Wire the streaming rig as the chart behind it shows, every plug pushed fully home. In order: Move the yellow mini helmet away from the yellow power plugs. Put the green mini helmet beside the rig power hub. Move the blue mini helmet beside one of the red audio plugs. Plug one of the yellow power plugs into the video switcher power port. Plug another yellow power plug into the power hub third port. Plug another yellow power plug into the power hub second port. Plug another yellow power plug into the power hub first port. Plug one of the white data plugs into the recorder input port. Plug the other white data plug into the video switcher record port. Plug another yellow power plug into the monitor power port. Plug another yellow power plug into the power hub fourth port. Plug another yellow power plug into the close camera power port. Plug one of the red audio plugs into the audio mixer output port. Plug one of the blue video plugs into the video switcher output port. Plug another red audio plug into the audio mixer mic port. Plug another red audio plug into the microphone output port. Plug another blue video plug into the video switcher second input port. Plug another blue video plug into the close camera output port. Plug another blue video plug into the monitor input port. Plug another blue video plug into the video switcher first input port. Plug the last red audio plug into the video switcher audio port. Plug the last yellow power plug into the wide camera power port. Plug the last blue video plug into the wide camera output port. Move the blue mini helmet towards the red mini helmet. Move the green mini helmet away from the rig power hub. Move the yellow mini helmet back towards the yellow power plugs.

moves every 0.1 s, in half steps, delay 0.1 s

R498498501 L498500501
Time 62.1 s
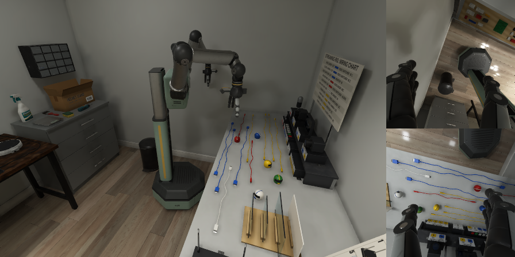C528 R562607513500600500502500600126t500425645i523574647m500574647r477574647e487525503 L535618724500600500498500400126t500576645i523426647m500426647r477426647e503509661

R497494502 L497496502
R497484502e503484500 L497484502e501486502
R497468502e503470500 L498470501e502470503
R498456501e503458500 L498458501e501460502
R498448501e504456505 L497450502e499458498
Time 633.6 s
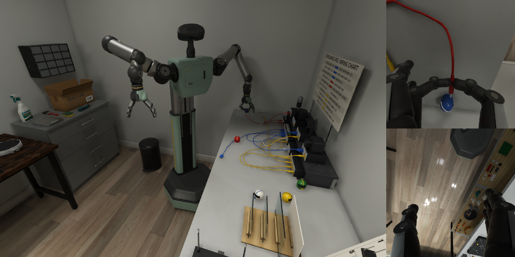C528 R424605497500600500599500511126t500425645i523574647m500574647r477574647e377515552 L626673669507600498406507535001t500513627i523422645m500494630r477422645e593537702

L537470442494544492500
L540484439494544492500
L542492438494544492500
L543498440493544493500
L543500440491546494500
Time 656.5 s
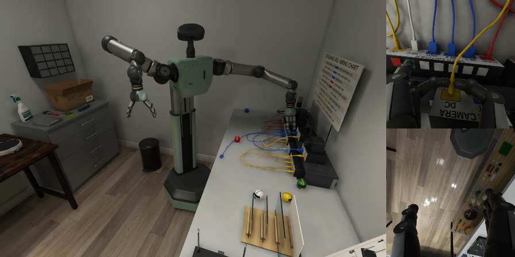C528 R424605497500600500599500511126t500425645i523574647m500574647r477574647e377515552 L688668578513598488532507594004t500514628i523423646m500492631r477422645e633575641

L504490499495500489500
L504492499495500489500
L504492499496498491500
L503494498498498494500
L503494498499500496500
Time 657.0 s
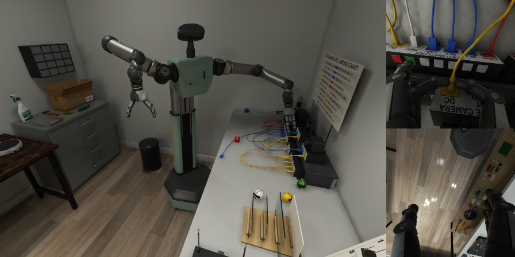C528 R424605497500600500599500511126t500425645i523574647m500574647r477574647e377515552 L688667578522596484532508594004t500514628i523423646m500492631r477422645e632574648

hold
hold
hold
L506496498t500492495i500498499m500512492r500498499
L508494497t500486490i500495497m500522483r500496498
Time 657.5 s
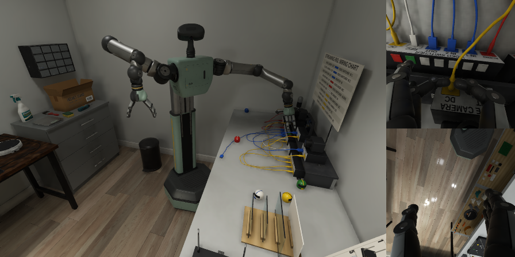C528 R424605497500600500599500511126t500425645i523574647m500574647r477574647e377515552 L688666578524596484532508594004t500514628i523423646m500492631r477422645e632574648

L510492497t500479485i500496498m500530472r500497498
L514494495t500479484i500499499m500531471r500499499
L515494494t500478484i500502501m500532471r500502501
L517494493m500533470
L520494493i500502501r500502501
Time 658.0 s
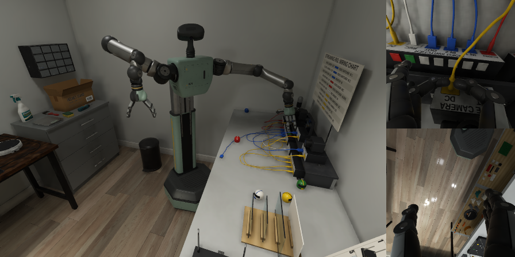C528 R423605497500600500599500511126t500425645i523574647m500574647r477574647e377515552 L689666578523596485532507594004t500514628i523420644m500492631r477420644e632574647

L515496494
hold
hold
L509496496
L506496498
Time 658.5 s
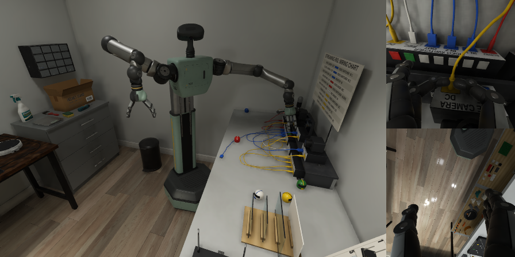C528 R423605497500600500599500511126t500425645i523574647m500574647r477574647e377515552 L690666577523596485532507594004t500513628i523421645m500492631r477422645e633574646

hold
hold
hold
L503498498t500488492m500520486
L500498497500500500500t500500499m500501500
Lt500501500m500500501
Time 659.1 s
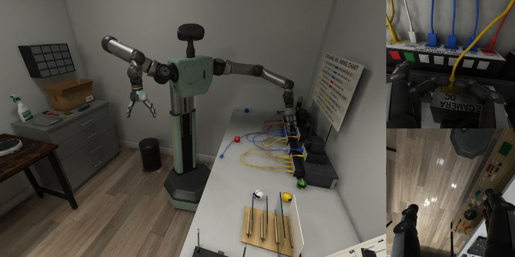C528 R424605497500600500599500511126t500425645i523574647m500574647r477574647e377515552 L690666577524596484532507595004t500514629i523421645m500492631r477422645e633574647

Lm500499500
L500498500t500501500m500499500
L496494501t500501500m500499500
L490472503t500505500i500498499m500495499r500498499
L480448507t500509500i500488493m500490499r500487493
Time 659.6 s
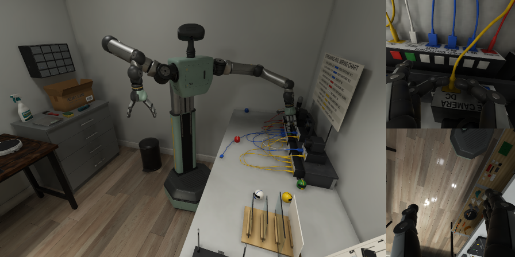C528 R424605497500600500599500511126t500425645i523574647m500574647r477574647e377515552 L690665577523596485532507595008t500516629i523421645m500491632r477422645e633574647

L454440516t500510501i500484491m500488499r500486492
L430444519500502500500t500509500i500484490m500489499r500486492
L413456509t500505501i500487491r500487491
L404470490500504500500t500501500i500491493r500490492
L405484470500506500500i500494495r500493494
